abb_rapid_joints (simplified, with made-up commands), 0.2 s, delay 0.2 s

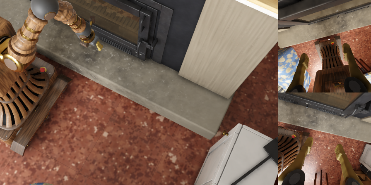R joints 162 18 -31 136 28 -7 -61, 320 -402 643, 24 0 -97, -2 -100 0, 67. L joints 120 11 80 87 119 87 -107, 431 -5 785, 0 0 -100, 0 -100 0, 100. Torso joints 74. Camera -332 -918 2137, 33 13 -93, 46 -89 5
T_ROB_R: MoveAbsJ [161.7,17.6,-30.6,136.4,28.0,-7.5,-61.3], v10, fine, tool0;
T_ROB_R: g_MoveTo 67.1;
T_ROB_L: MoveAbsJ [120.0,11.1,79.6,87.5,118.5,87.4,-106.9], v10, fine, tool0;
T_ROB_L: g_MoveTo 100.0;
Set_torso [74.5];

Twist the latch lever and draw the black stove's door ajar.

T_ROB_R: MoveAbsJ [156.4,50.4,-28.8,126.1,16.0,14.3,-69.5], v800, fine, tool0;
T_ROB_R: g_MoveTo 52.1;
T_ROB_L: MoveAbsJ [119.9,11.0,79.6,87.4,118.6,87.5,-106.9], v10, fine, tool0;
